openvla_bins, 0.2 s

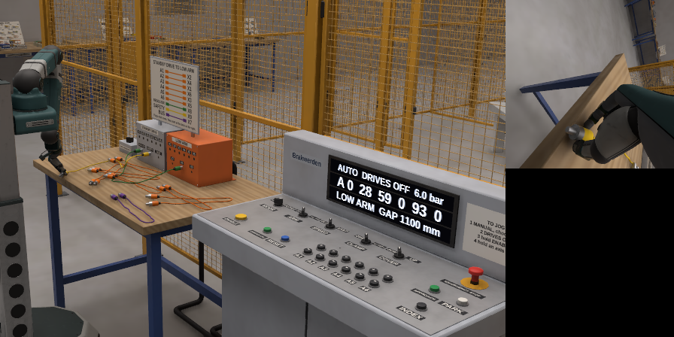R -894 19 3290, 44 80 40, -58 -9 81, 11, tips 15 28 124, 15 65 125, 6 43 74. Base. Camera 1824, 2 -96 -28

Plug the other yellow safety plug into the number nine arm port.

129 127 128 128 128 128 18 129 129 127 128 127 128 128 128 127 128 128 128
